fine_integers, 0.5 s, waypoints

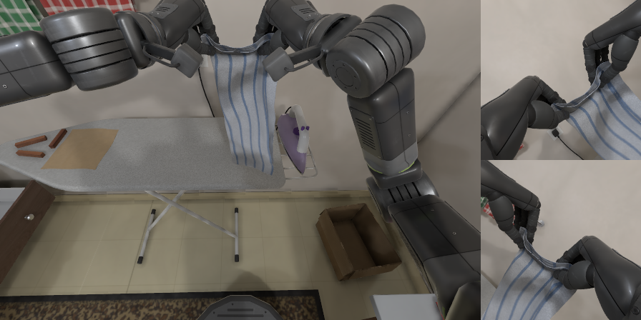R 499 -40 1316, 64 30 -70, 64 30 71, 0, tips 16 43 124, 22 53 127, 3 48 126, -12 47 122, -27 49 109. L 501 58 1316, 63 -30 -71, -65 30 -70, 0, tips 17 -42 125, 23 -53 127, 4 -45 124, -12 -42 120, -27 -48 110. Base. Head 0 49. Camera 71 1 1479, 66 0 -75, 0 -100 0
49880,-3997,131574,13795,21700,9064,0,1584,4346,12384,2203,5331,12651,339,4795,12581,-1232,4727,12199,-2719,4917,10924,50124,5814,131571,-13880,21811,-9011,0,1691,-4172,12475,2265,-5315,12654,373,-4481,12414,-1164,-4220,11969,-2731,-4845,10951,0,0,0,4,8515

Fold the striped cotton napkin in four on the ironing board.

48480,-4198,131574,14021,21912,8648,0,2067,8081,10110,1850,2759,11379,522,3626,11909,-1226,4838,12186,-2753,4942,10923,48724,5613,131371,-13930,21769,-8947,0,2040,-8155,10081,1771,-2572,11301,531,-3630,11919,-1164,-4214,11970,-2735,-4922,10948,86,15,2,34,8509
